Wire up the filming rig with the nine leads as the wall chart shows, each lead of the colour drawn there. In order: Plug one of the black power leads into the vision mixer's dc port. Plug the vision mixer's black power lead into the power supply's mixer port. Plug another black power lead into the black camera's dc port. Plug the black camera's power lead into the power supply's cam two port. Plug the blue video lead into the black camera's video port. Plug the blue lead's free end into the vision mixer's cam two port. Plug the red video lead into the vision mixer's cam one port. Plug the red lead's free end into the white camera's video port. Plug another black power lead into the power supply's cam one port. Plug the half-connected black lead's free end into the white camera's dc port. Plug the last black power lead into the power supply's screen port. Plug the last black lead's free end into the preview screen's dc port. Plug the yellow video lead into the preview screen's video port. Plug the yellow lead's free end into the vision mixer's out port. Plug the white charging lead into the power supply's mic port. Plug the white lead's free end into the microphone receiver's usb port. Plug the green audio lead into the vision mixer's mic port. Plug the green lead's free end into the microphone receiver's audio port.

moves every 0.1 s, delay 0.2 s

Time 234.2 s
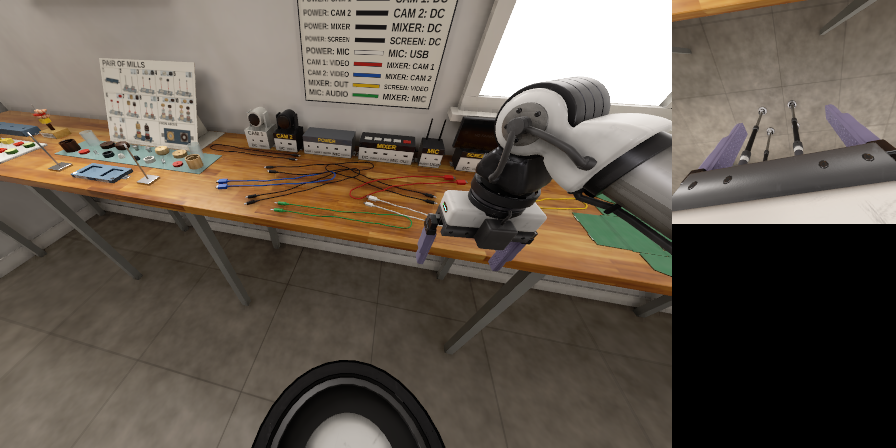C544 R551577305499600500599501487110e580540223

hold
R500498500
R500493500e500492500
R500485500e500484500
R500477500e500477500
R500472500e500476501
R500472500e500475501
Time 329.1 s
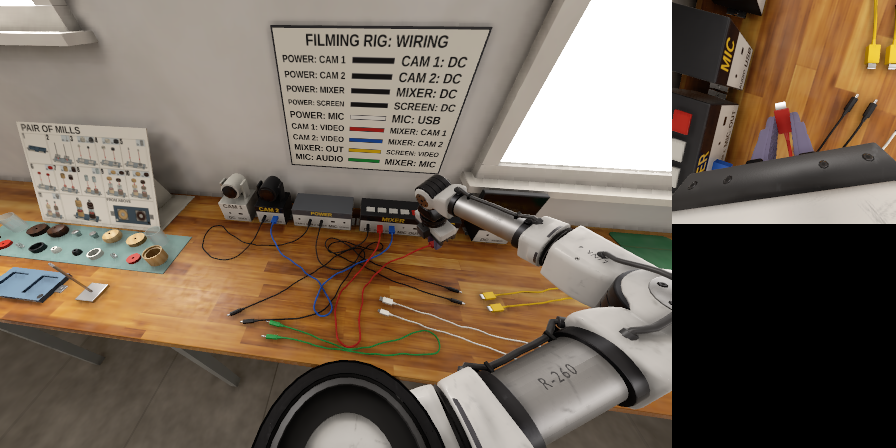C544 R573633364532594513538500407019e585558273

R443501509500489500500e488499527
R443501509500489500500e486500529
R443500509500490500500e485501530
R442500510500490500500e482500532
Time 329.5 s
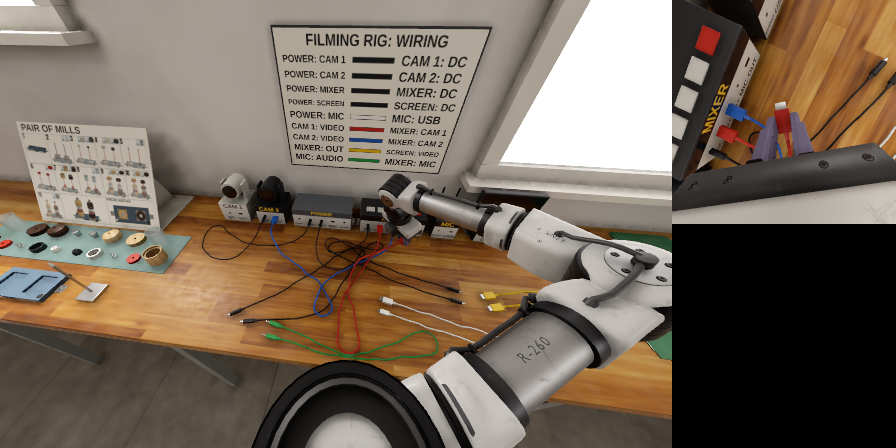C544 R550633368530594517551500414019e581557282

R442500510500490501500e480502533
R442500509500489500500e478502533
R443500509500489500500e476504533
R442500509500489500500e473503533
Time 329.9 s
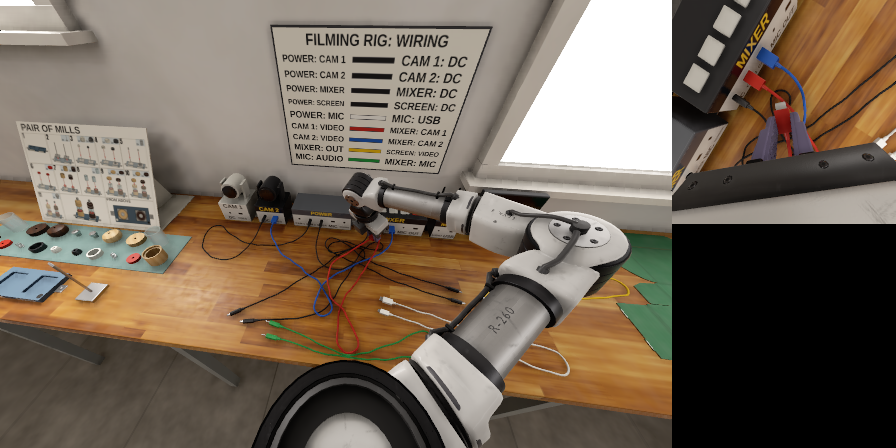C544 R527633372527594521563500422019e574558295

R442500510500490501500e471503532
R442500510500490501500e468502532
R443500510500490500500e466503531
R442500509500489500500e465504529
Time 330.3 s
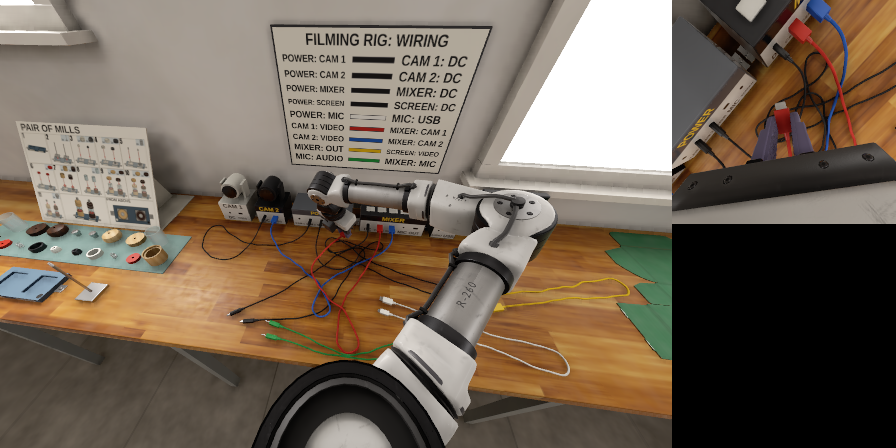C544 R504633375524594525573500432019e564558308

R442500509501489500500e463505527
R442499509501489501500e462505525
R442499509500490501500e459505524
R442499509500490501500e457504522
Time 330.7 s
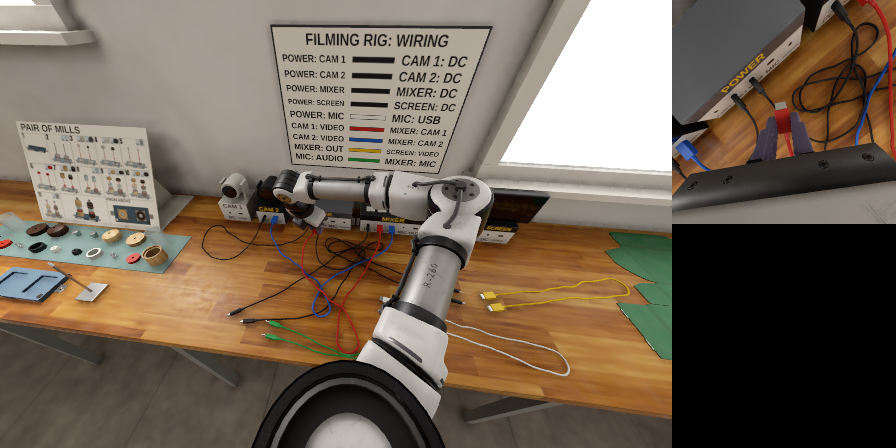C544 R481633379520594528582500443019e549560320

R441500509500489500500e455505520
R442500509501489500500e456506517
R442499509501490500500e454506515
R442499509501490501500e454505512
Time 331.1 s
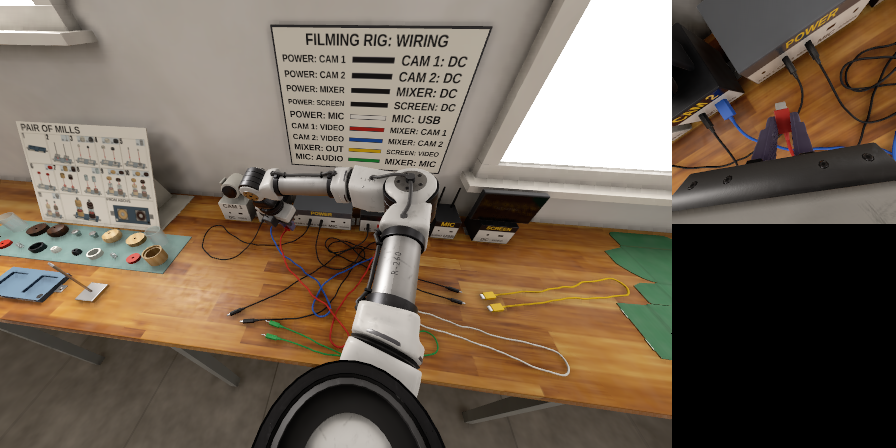C544 R457633383516594530590499456019e532562329

R441499509500489501500e452506510
R442499509500489501500e452506507
R441499509500490501500e451506504
R441500509501490500500
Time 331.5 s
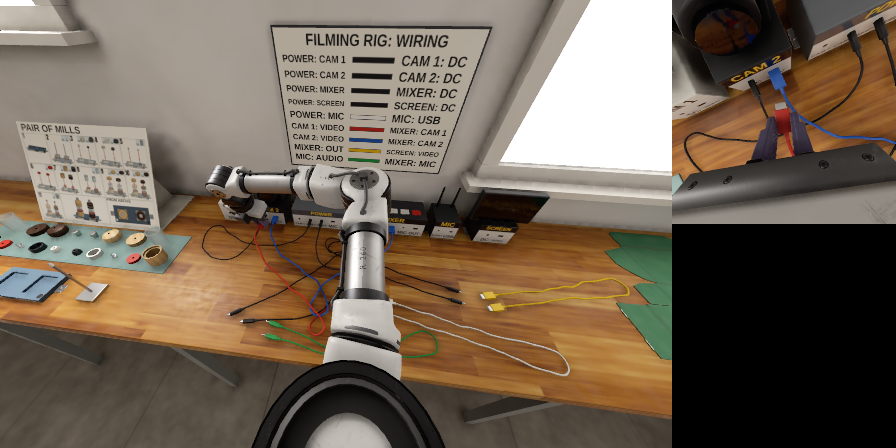C544 R434633386511594532595500469019e514564335

R441499509501489500500
R450505511501491501500
R465515516500494501500
R482522519500496501500e474514497
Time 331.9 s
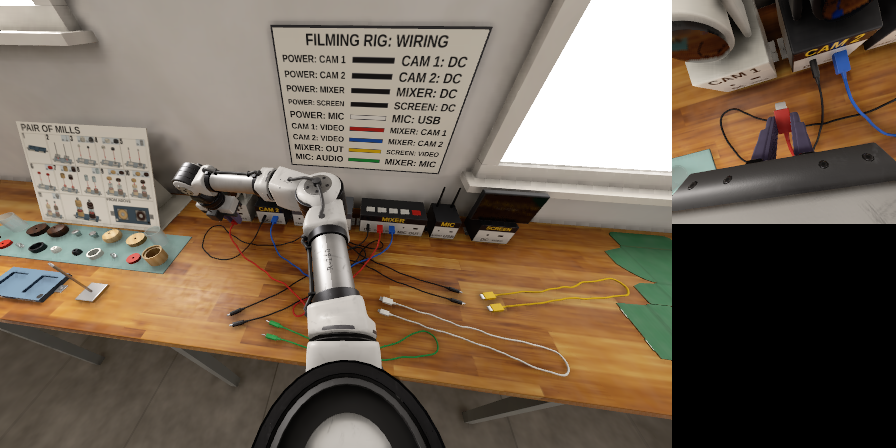C544 R411633390506594534599499483019e493568336

R493522517
R500515512
R501508505
R501502502
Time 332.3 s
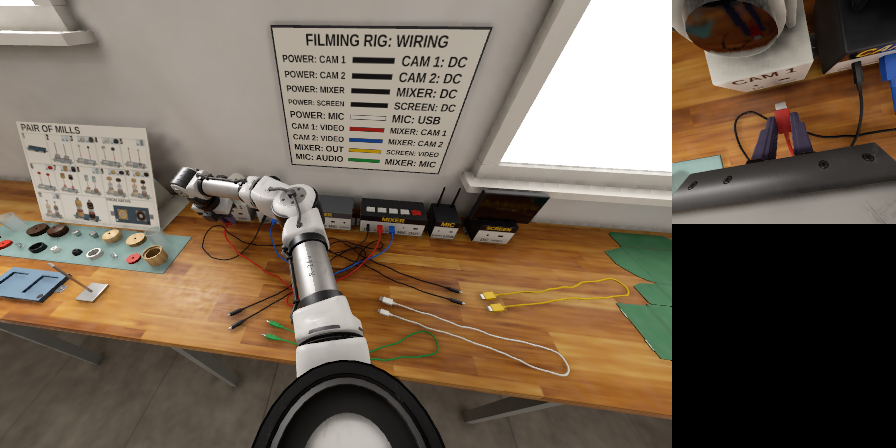C544 R404642397504594534599500488019e481573334

hold
hold
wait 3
R505502504500501500500
R510504508
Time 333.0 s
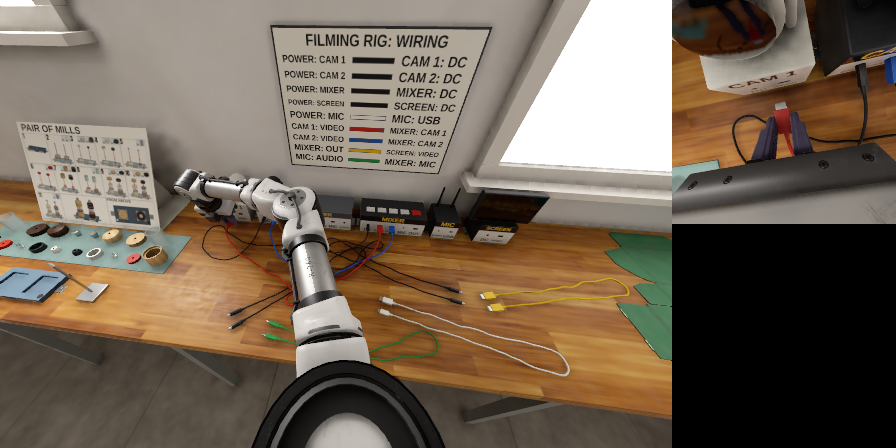C544 R404643397504594534599500488019e481575334

R510503511
R505501511
R501500511
R501500510
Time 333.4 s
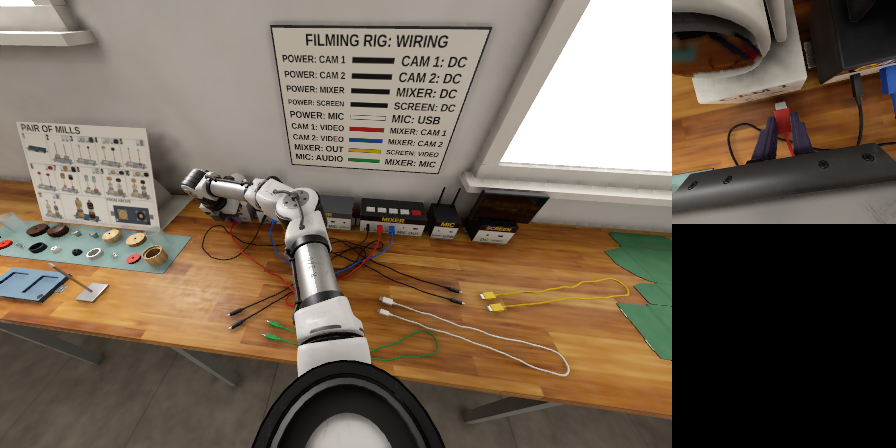C544 R407644400504594534599500487019e482576335

R501500509
R501500509
R501499510
R501500512
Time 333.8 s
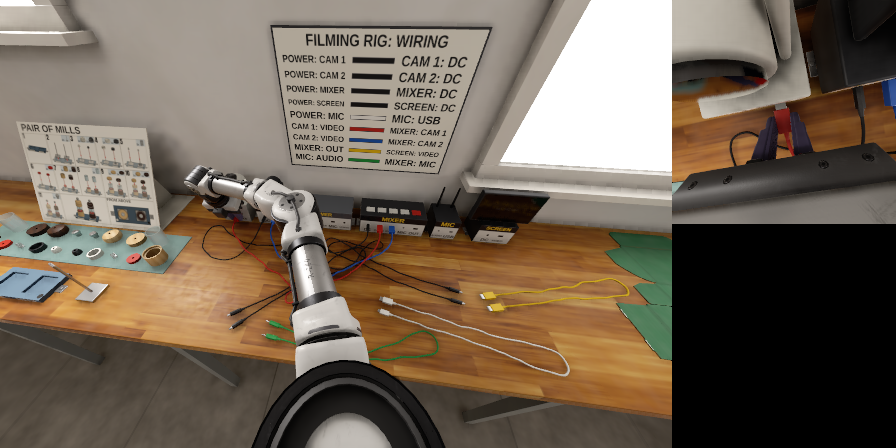C544 R408644404504594533599500487019e480577334

R501500511
hold
hold
hold
